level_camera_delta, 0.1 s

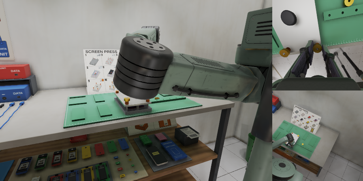R 56 199 629, 0 100 0, 98 0 19, 24. Base. Camera 284, 0 28 96, 100 -1 0

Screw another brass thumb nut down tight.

R500500500500504500514 B500500500
